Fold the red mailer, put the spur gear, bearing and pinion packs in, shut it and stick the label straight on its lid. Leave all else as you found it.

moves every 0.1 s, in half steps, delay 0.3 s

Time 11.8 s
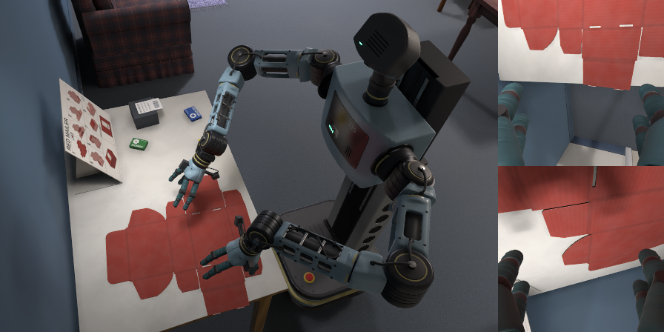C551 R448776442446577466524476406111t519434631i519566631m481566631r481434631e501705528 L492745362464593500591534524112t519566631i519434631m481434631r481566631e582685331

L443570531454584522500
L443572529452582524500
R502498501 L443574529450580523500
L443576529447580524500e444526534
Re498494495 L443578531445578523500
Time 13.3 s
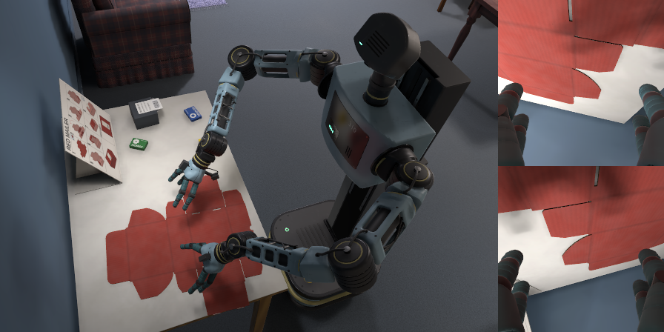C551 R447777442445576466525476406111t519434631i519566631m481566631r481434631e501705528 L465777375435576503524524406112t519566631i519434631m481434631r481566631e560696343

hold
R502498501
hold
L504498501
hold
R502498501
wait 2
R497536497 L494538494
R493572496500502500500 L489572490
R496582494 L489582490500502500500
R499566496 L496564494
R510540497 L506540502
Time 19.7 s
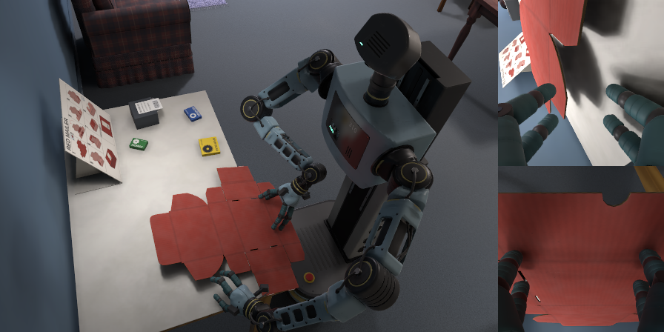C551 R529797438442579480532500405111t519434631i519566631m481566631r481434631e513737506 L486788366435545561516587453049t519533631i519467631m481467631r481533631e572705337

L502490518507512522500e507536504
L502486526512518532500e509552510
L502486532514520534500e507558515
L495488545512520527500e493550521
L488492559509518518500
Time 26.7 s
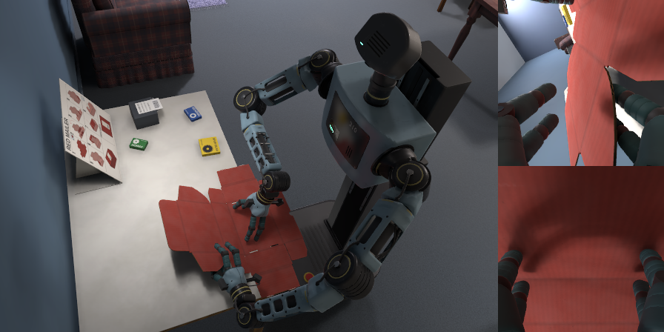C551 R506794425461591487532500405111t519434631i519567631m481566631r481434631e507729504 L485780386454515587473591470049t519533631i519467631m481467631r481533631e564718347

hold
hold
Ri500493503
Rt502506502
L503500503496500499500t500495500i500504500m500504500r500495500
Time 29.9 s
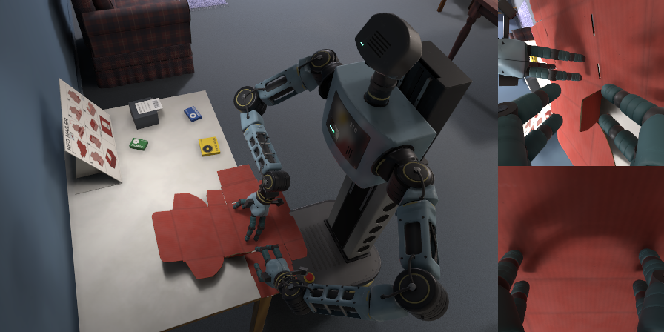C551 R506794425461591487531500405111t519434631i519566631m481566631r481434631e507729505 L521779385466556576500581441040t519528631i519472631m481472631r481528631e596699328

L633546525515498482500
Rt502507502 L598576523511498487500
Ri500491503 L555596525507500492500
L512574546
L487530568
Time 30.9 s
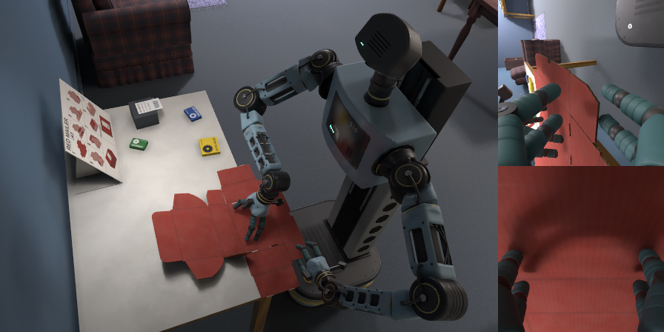C551 R506794425461591487531500405111t519434631i519566631m481566631r481434631e507729505 L554795399473550583515587453040t519528631i519472631m481472631r481528631e607706329

L468474599e439520500
L469514597
Ri500491504 L472542588
L481544561r500498499
hold
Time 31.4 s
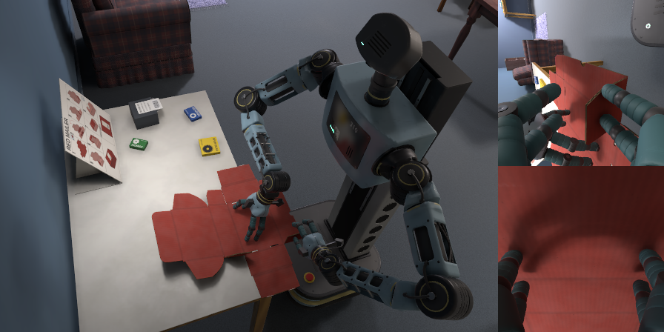C551 R506794425461591487531500405111t519434631i519566630m481566631r481434631e507729504 L550782412474551582515586452040t519528631i519472631m481472631r481529631e607704328

L497512514
Rt501506502 Lr500501500
Lt500501500
hold
hold
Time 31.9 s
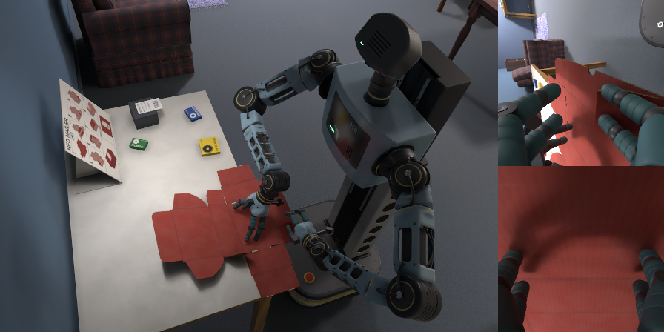C551 R506794425461591487531500405111t519434631i519566631m481566631r481434631e507729504 L546787423473550582515587452039t519527631i519472631m481472631r481527631e596712331

hold
hold
L499502502
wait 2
Lt500501501
hold
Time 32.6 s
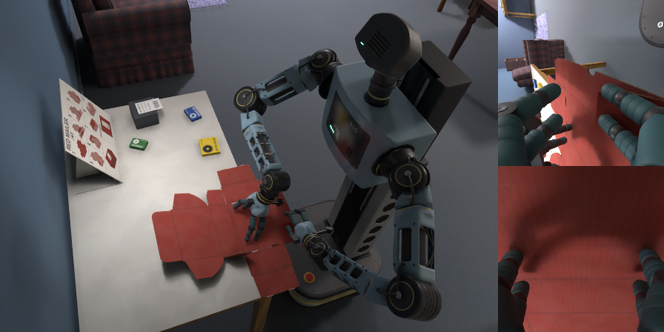C551 R506794425461591487531500405111t519434631i519566631m481566631r481434631e507729504 L546788424473550582515587452039t519528631i519472631m481472631r481527631e596712331

hold
hold
L511472468t500501500
Rt501506503 L523450434
L535456400
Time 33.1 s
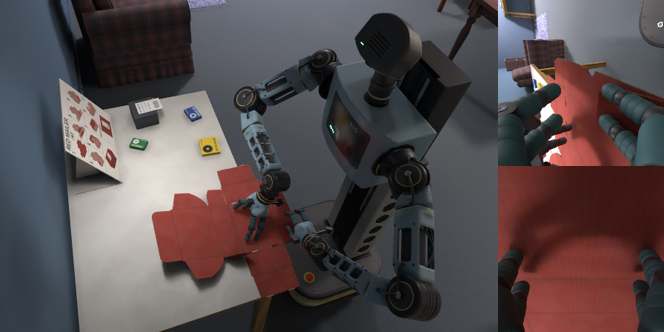C551 R506794425461591487531500405111t519434631i519566631m481566631r481434631e507729504 L546788424473550582515587452040t519528632i519472631m481472631r481528631e596712331

L538486382
Rt501506502 L539524376t500500499
Ri500492502 L537550373t500499499
L537566375
L532572378
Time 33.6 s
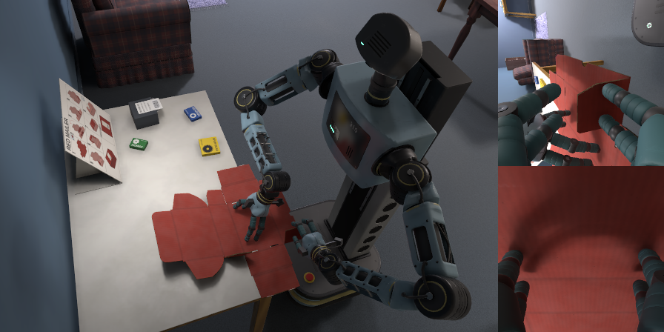C551 R506794425461591487531500405111t518434632i519566631m481566631r481434631e507729504 L551783408473550582515586452041t519529632i519472631m481472631r481528631e608704328

L505564387
L477546401
L460502427502500501500
L458456456506500502500
Rt501506502 L467414484509498503500
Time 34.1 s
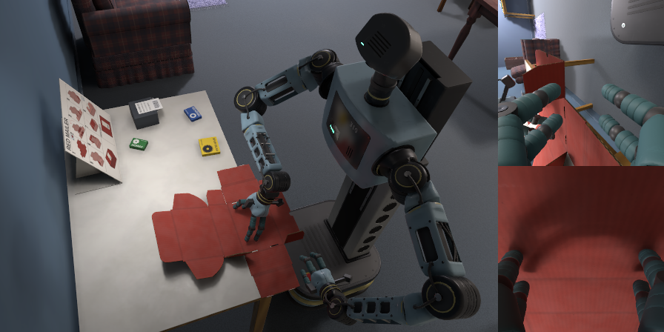C551 R506794425461591487531500405111t518434631i519566631m481566631r481434631e507729504 L556795385473550583515587453040t519528631i519472631m481472631r481528631e613704329

Ri500493503 L478392507513498505500
Rt501506501 L483384530517500506500
L483386549519500507500
L479394567521500507500r500498500
L475404580521500507500
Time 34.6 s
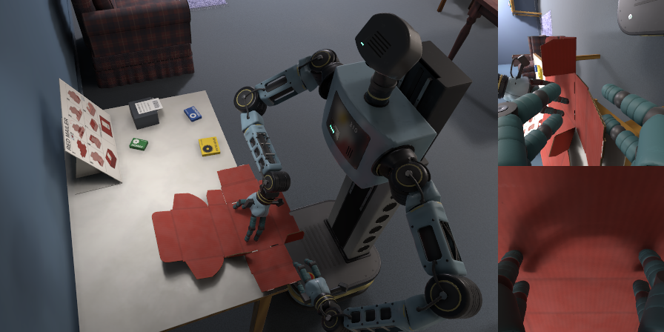C551 R506794425461591487531500405111t518434631i519566631m481566631r481434631e507729504 L549784378472545585514589457040t519528631i519472631m481472631r481529631e613702329

L469420595523502508500r500497500
L466434605521502507500r500497500
L465454615521502507500r500496500e450514491
Rt502506503i500492503 L467472607519500507500
L489490543508500503500
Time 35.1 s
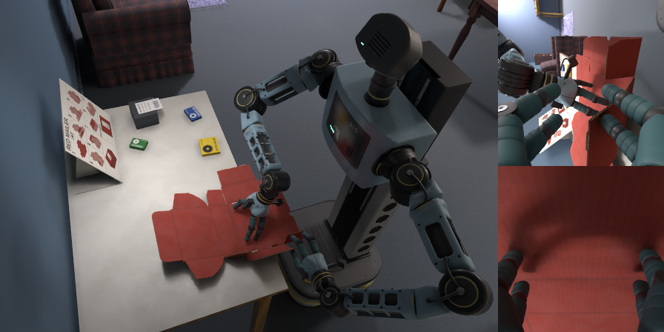C551 R506794425461591487531500405111t518434630i519566631m481566631r481434631e507729505 L544764392471532590510595469040t519528631i519472631m481472631r481530631e619698329

L513504469496500499500
L531522409485500495500
L539542387481500493500
Rt501506502 L539566387477500492500
L540578395477500492500
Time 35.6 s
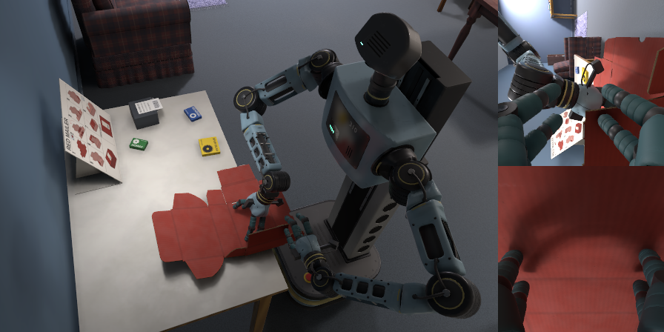C551 R506794425461591487531500405111t519434631i519566631m481566631r481434631e507729504 L541760402470526592508597476040t519528631i519472631m481472631r481527631e613700328

L555554401481500493500r500501500
L570518408487500495500r500502500
L561496432
Rt501505502
hold
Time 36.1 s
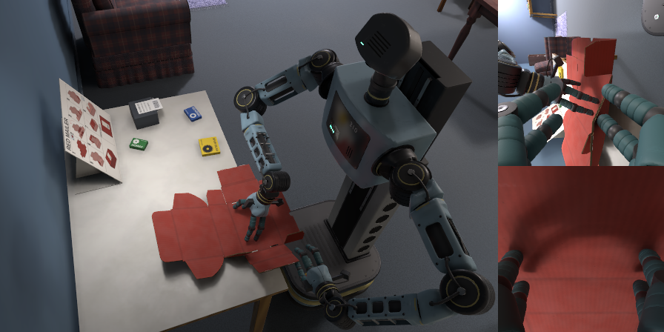C551 R506794425461591487531500405111t519434631i519566631m481566631r481434631e507729504 L550771381471538588512592463040t519528631i519472631m481472631r481526631e620698329

L506498496
hold
L502498501
Ri500493502
hold
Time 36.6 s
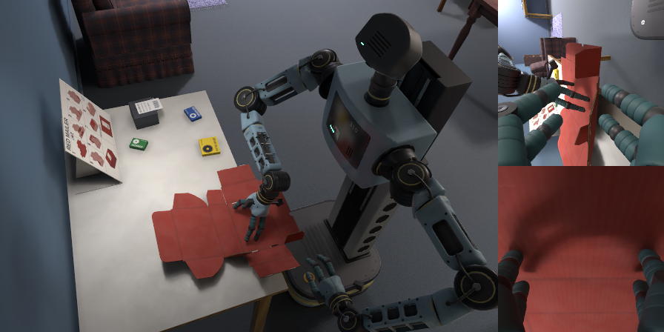C551 R506794425461591487531500405111t519434631i519566631m481566631r481434631e507729504 L556770374472541587513591461040t519528631i519472631m481472631r481528631e626695331

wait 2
Le495496496
hold
Re503500499 Le489490496
R501496504t500512500i500487501m500490500r500510500 L482492502498490506500t500511500i500489500m500489500r500511500
R501464504i500487500m500488500r500512500 L447474507496472518500t500515500i500485500m500485500r500515500
R499440516495500496500t500512500m500489500r500511500e493488502 L411456512494454530500r500514500e511476504
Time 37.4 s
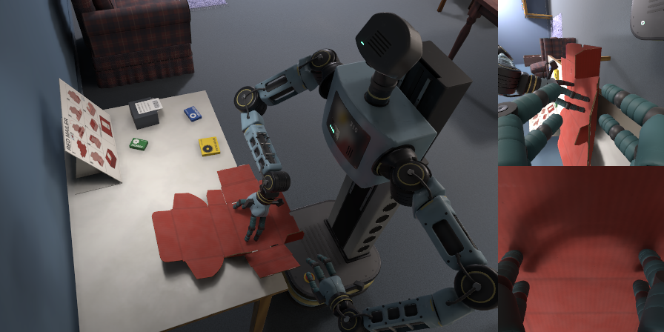C551 R506794425461591487531500405111t519434631i519566631m481566631r481434631e507728504 L556770374472541587513591461040t519528631i519472631m481472631r481528631e626695331

R494430542486498487500t500510499i500490499m500490499r500510499e485474575 L390442513492442535500t500507500
R489444570476496477500t500511500i500489500m500489500r500511500e491468626 L383438513489436532500
R483462593469496468500t500511500i500488500m500489500r500511500 L378434511486434527500
R479478603464496464500t500512500i500488500m500488500r500512500 L377436513479436518500
R480484607462496462500t500512500i500489500m500489500r500511500 L374442516471440505500
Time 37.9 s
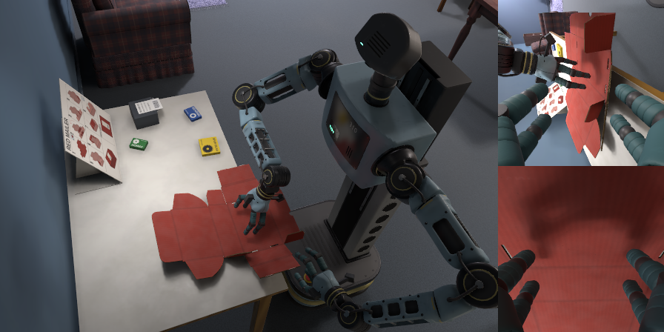C551 R506788427463592486531498405089t519448631i519553631m481553631r481447631e506726508 L545765375451538579509592461067t519542631i519459631m481459631r481541631e627691331

R483488600466496465500t500512500i500488500m500489500r500511500 L386452518465450492500
R483490585470498471500t500510500i500488500m500489500r500512500 L416470524464466481500
R487492569476498477500t500505500i500495500m500494500r500506500 L445484525467482474500
R489492557479498480500t500503500i500495500m500495500r500505500 L463494527469494468500
R489494557479498480500t500503499i500495499m500496499r500504499 L474502533468500464500e437554493
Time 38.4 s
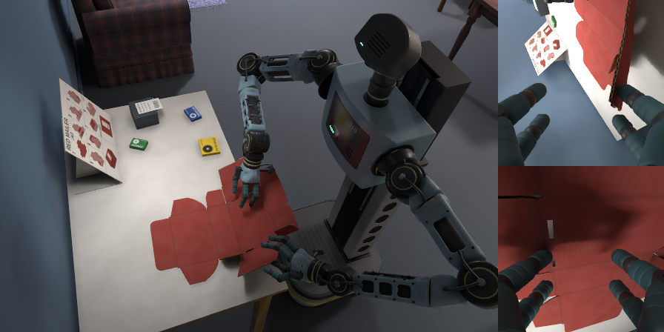C551 R503782445486592464530469410055t519466631i519537631m481538631r481462631e511718540 L519754376421540546516586452069t519543631i519458631m481458631r481543631e625693331

R485496569475496474500t500515496i500477494m500478494r500522494 L481512542463508455500e415566496
R471496577468496470500t500501500i500499500m500497500r500502500 L491520550458518445500
R447500568460494474500t500497501 L503522554456528438500
R419504544455492482500m500508502 L515524556457534434500
R392510507453490494500 L524520553460540433500
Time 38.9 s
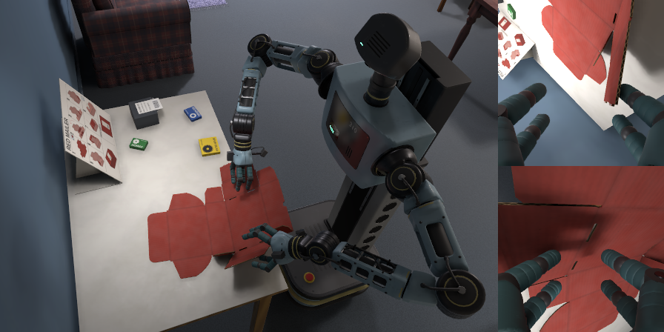C551 R501781458501586450525451416034t519475630i519525630m481527631r481473631e520710556 L510753381429565528536568436070t519543631i519458631m481458631r481543631e614701328

R377516477454488505500 L528516554464540433500
R375524459458490511500 L525512563466540433500e346516555
R389532455466492512500 L513508579468534440500e341506570
R417540465478494509500 L493508599471524456500
R447542475 L477516610476512473500
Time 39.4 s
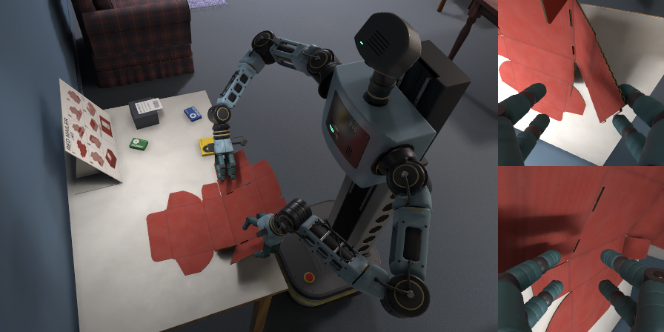C551 R485782465514569429523428435039t519472631i519528631m481527631r481472631e522711557 L513759391469593518540530413070t519543631i519457631m481457631r481543631e588712332

R475530487495498502500 L471546602483504488500
L475580580489502494500
L485612550494500498500
L492630523
R503500497 L499632508
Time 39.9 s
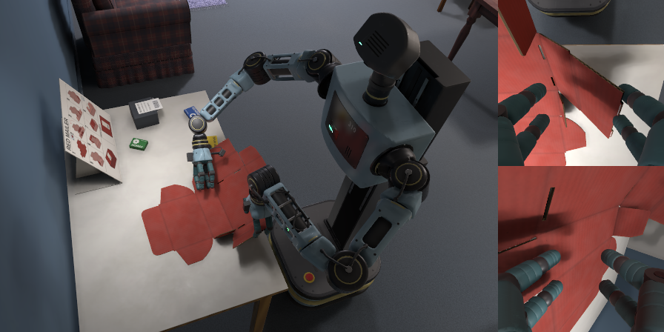C551 R468789458514557419529420448039t519472631i519528631m481527631r481472631e516723544 L512762409499600502531502405070t519543631i519457631m481457631r481544631e560715348

L502622501r500498500
L503596499
L501570498t500498500
L501554498
L503544499
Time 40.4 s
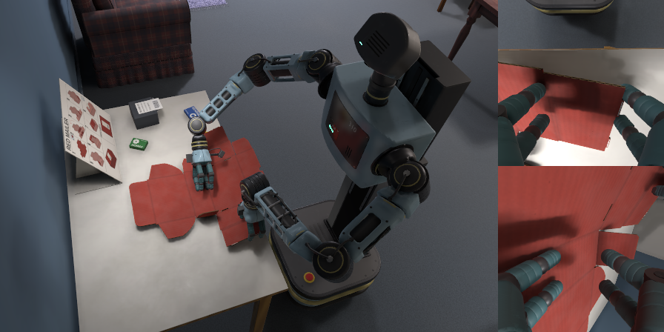C551 R468790458514557419529420448039t518472631i519528631m481527631r481472631e516724543 L510783416501600499531499405071t519544631i519457631m481457631r481544631e557724357

L502530501r500500501
Rr500498500 Lm500499500r500500501
Rt500499500 Lt499497501r500499500
Lr500500499
Rr500498500 Lt499496501i500499501m500498501
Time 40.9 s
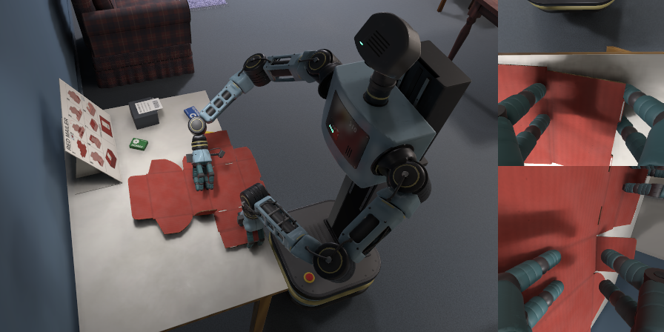C551 R468790458514558419529420448039t518472631i519528631m481527631r481473631e516724543 L510796415500600501531501405071t519544631i519457631m481458631r481543631e559728358

hold
Rt500498500r500497500 L502506501
L502490501t500495500m500498501
L502470501m500497501
Rr500497501 L502440501
L502412501m500499500
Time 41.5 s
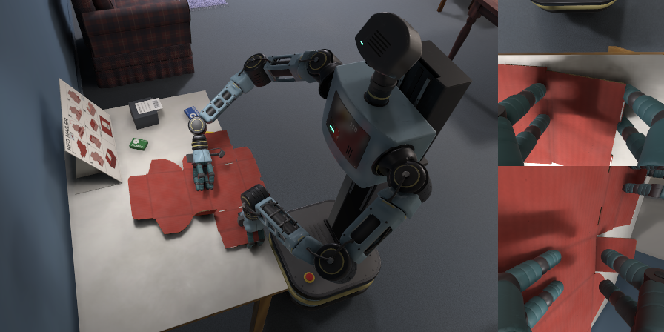C551 R468790458514558419529420448039t518473631i519528631m481527631r481473631e516724543 L510796415499600502531502405071t518544632i519457631m481458631r481543631e560728358

L508392503m500501499
Rr500501500 L514384507t500500499i500507500m500506500r500491501
L522384522t500502500i500511500m500511500r500487501
Rt501498501 L527400543498502499500i500511500m500512500
L533438575498504499500t500502500i500512500m500511500r500488500
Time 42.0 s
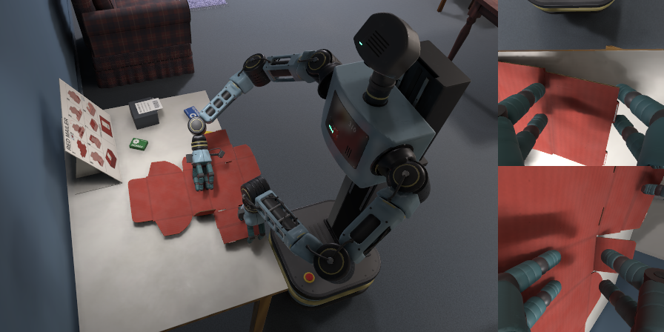C551 R468790458514557419529420448039t518472631i519528631m481527631r481470631e516724543 L510785416500600500531500405068t518540631i519456631m481455632r481543631e558724356

Rt501497501r500501500 L536476603i500512500m500512500r500488500
L538504623500504500500i500512500m500512500r500489500
L535522624500504500500i500506500m500507500r500494500
Rt500497500 L531542612i500506499m500506499r500496499
L526552589502504501500t500490500i500514496m500513496r500486496
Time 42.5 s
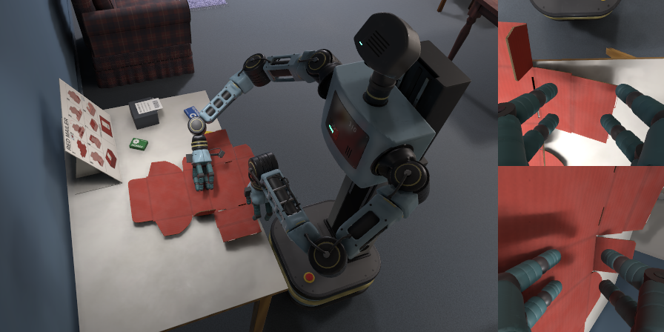C551 R468790458514557419529420448039t519472631i519528631m481527631r481471631e516724543 L515768426500600499529499404056t518542631i519470632m481469632r481528632e553721360

L518544557t500499500i500502500m500502500r500498500
Lt500488500i500500501m500501500
Rt499497501 Lt500488500i500496501
hold
Lt500488500
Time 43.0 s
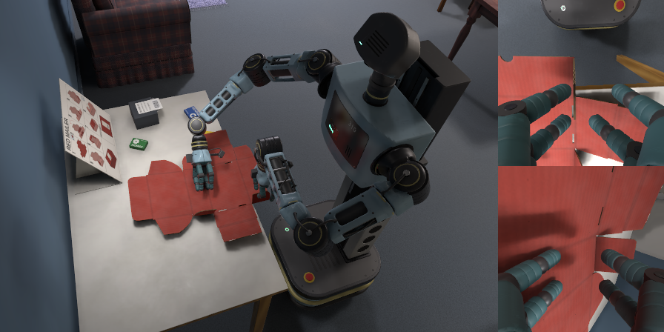C551 R468790458514557419529420448039t519472631i519528631m481527631r481472631e516724543 L520776446500600499527499404037t518537631i519484630m481483630r481515630e548726375

Lt500489497i500517493m500517494r500483493
Rt500497500 Lt500501500i500499500m500500501r500501500
Lt500499500i500497501m500498501
L501498496i500492503
Lm500495501
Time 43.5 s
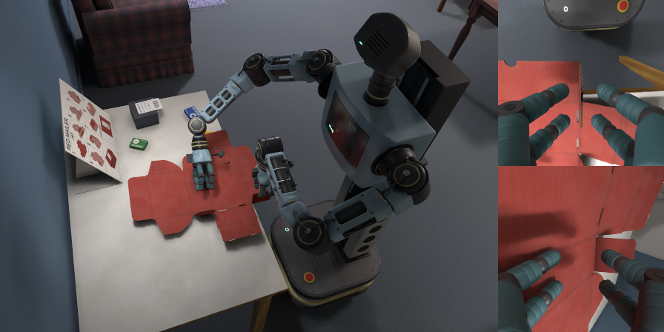C551 R468790458514557419529420448039t518472631i519528631m481527631r481472631e516724543 L521777448500600500527500404023t518521631i519482630m481482630r481517631e548726376

hold
hold
L503520499t500498500i500502500m500502500r500497500
L500540500i500504499m500504499r500496499
Rt501496501 L500558500t500493498i500512496m500512496r500487496
